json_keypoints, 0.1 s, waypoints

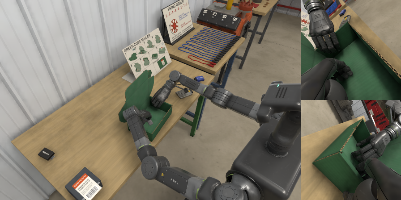R 668 -130 836, 35 12 -93, -26 97 3, 19, tips 15 30 124, 21 64 125, 4 64 125, -12 64 122, -27 67 109. L 622 32 817, 1 0 -100, -25 97 -1, 62, tips 15 -8 124, 21 -84 125, 4 -85 125, -12 -86 122, -27 -88 109. Base. Camera 58 548 1796, 50 -50 -71, -71 -71 0
{"right": {"points": [625.6, -144.9, 947.4, 672.9, -149.0, 835.4, 662.9, -111.0, 836.7], "thumb": [15.2, 29.8, 124.2], "index": [21.2, 64.2, 124.9], "middle": [4.1, 64.0, 124.9], "ring": [-12.2, 64.5, 122.0], "little": [-27.2, 67.0, 109.5]}, "left": {"points": [620.8, 32.4, 937.0, 611.7, 71.6, 816.7, 632.2, -7.9, 817.3], "thumb": [14.7, -7.6, 124.1], "index": [20.6, -84.3, 125.4], "middle": [4.3, -85.1, 125.1], "ring": [-12.3, -85.6, 121.9], "little": [-27.3, -87.8, 109.2]}, "base": [0.0, 0.0, 0.000]}

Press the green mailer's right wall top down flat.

{"right": {"points": [627.3, -144.7, 947.4, 672.7, -145.2, 835.3, 665.0, -115.6, 836.2], "thumb": [15.3, 34.8, 124.2], "index": [21.2, 61.3, 124.9], "middle": [4.1, 60.0, 124.9], "ring": [-12.2, 58.5, 122.0], "little": [-27.2, 61.0, 109.5]}, "left": {"points": [618.7, 33.6, 920.6, 608.2, 73.7, 800.7, 628.7, -5.8, 800.4], "thumb": [15.6, -9.5, 124.5], "index": [22.6, -88.1, 125.4], "middle": [3.3, -87.1, 126.1], "ring": [-12.4, -85.5, 121.9], "little": [-27.5, -88.2, 109.5]}, "base": [0.0, 0.0, 0.001]}
